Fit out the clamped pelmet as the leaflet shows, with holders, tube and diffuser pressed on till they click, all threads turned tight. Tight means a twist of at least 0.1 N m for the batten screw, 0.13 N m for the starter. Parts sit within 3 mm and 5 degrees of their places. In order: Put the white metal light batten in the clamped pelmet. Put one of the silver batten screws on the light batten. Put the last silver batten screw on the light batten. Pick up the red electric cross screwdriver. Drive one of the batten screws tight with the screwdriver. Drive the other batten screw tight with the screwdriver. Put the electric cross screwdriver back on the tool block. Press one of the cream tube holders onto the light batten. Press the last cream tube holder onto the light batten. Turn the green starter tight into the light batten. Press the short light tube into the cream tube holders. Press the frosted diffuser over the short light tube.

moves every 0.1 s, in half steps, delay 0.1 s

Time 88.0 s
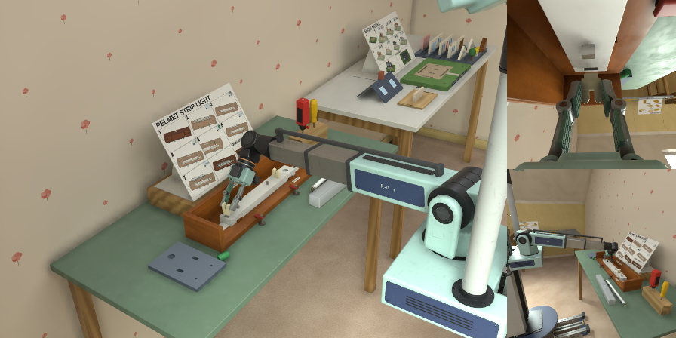C530 R467755631458571443581500441027e508711645

hold
hold
R498500499499498497500
R498504499
R498510499
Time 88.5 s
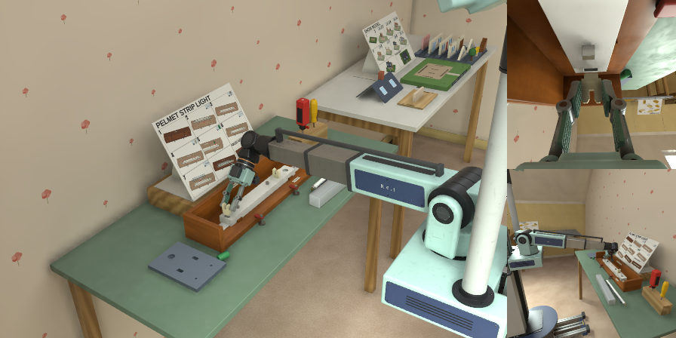C530 R467755631460571442581499442027e507711646

R500512500
R500514500
R499514502
R500514500
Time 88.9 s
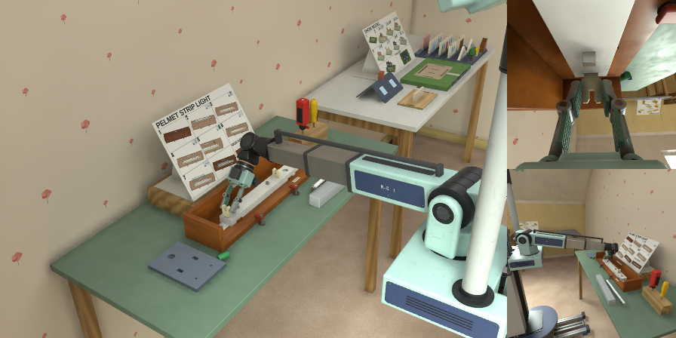C530 R467757631460571442581499442027e507713646

R500516500
R498520499
R498522499
R498524499
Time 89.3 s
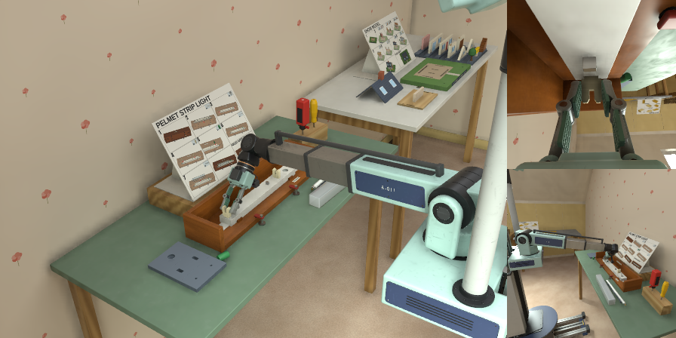C530 R467759631459570442581499442027e507715646

R498524499
R498528499
R497502501501500498500
hold
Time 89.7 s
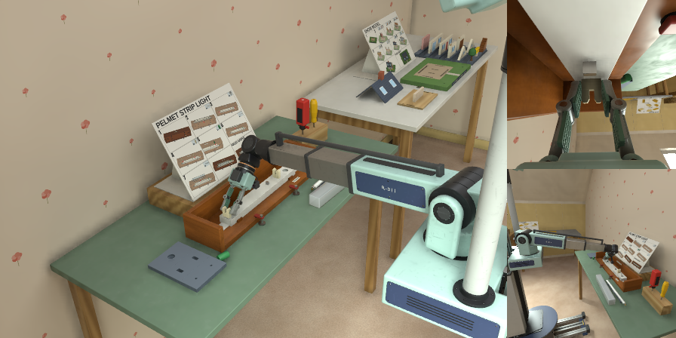C530 R467759631458569441581499442027e507715647

hold
hold
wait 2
R498502499501500498500
R498500499
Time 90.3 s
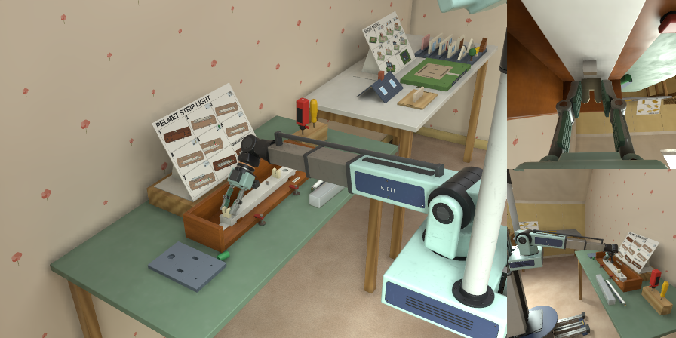C530 R467759631459570442581499442027e507715646

hold
hold
hold
R498500499500500500513
hold
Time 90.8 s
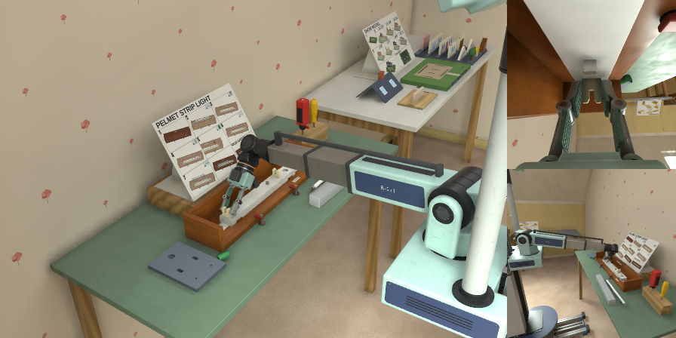C530 R467759631460571442581499442027e507714646

hold
hold
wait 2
R503472502507492508500
R506444501514480519500
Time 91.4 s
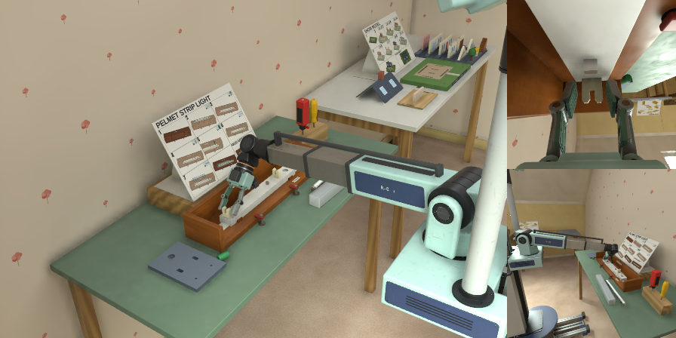C530 R466758631460571442582499442040e507713646

R510436485524466534500
R511448467534454546500
R510468453540448552500
R509478450543446554500
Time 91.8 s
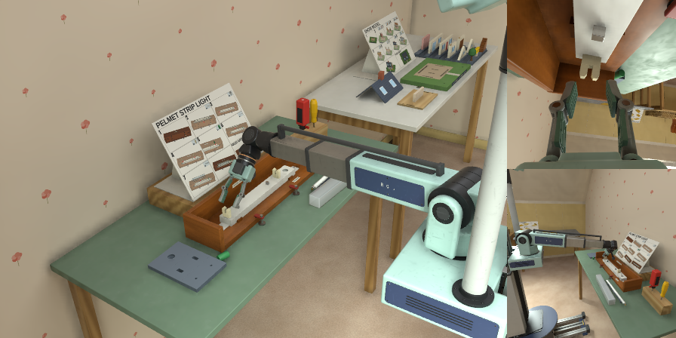C530 R468748627456571445589526463040e511705640

R509488450544444552500
R508492452544444552491
R506496453545444550500
R506498453546444549500
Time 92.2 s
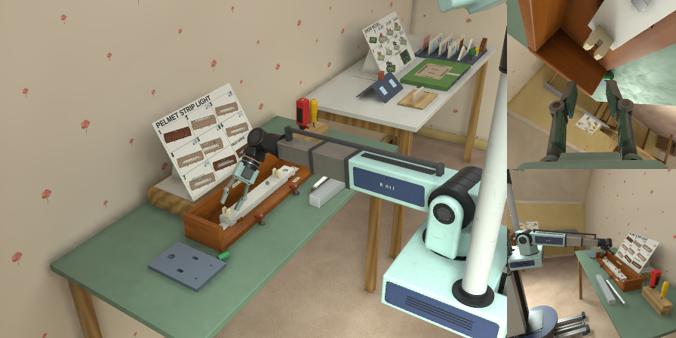C530 R470746618452571448580559506039e515703629

R506500456548446550500
R506500456549446548500
R506500456551446549500
R505502457552444547500
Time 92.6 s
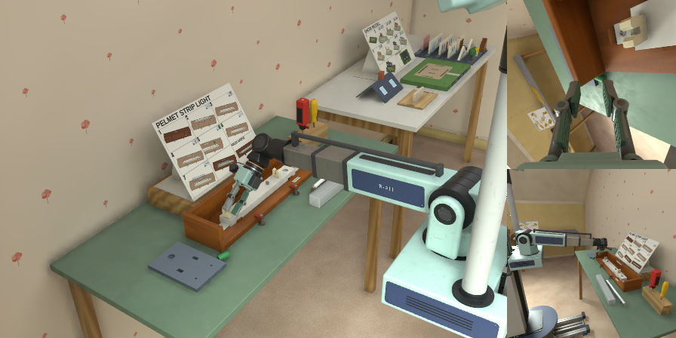C530 R471746610447570452550571549031e520703619

R507504458553446545500
R505504457554446543500
R506504453554446543500
R506506453554446543500
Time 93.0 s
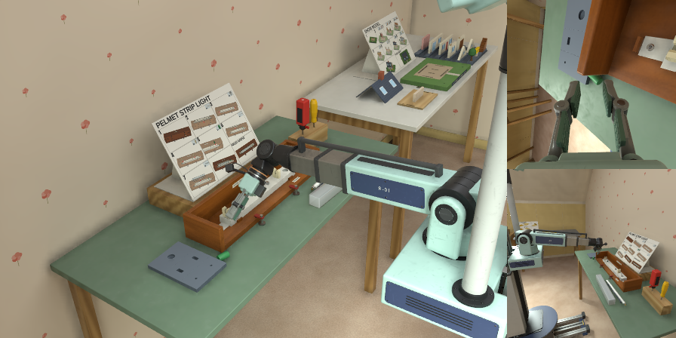C530 R472746602443569457508558581031e524704610

R506512453556446543500
R505516450557446541500
R502526451558446539500
R499538456557448538500
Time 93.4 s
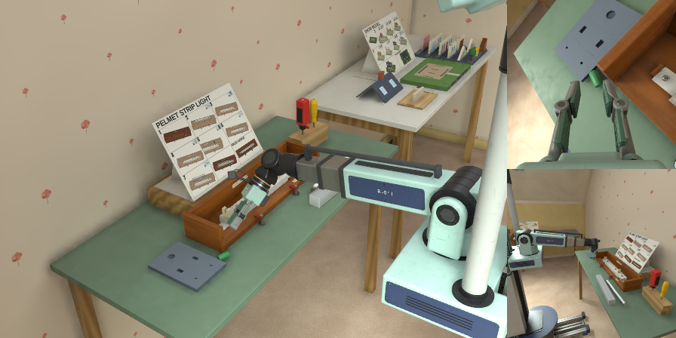C530 R473749593439568460467523591031e527707599

R492552473549458532500
R488558489538468523500
R491542500523482513500
R496522500
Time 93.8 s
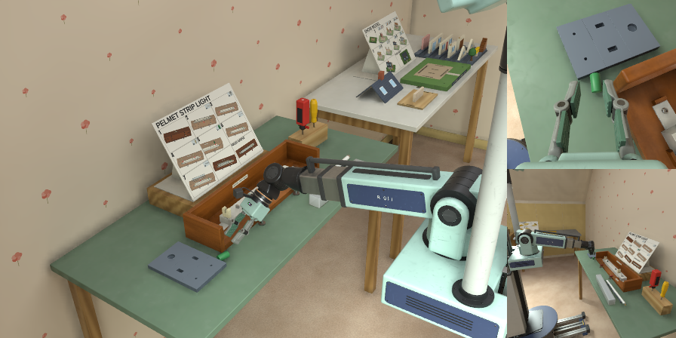C530 R471758589435567464444490582031e528715595

hold
hold
hold
R494514499500498500500
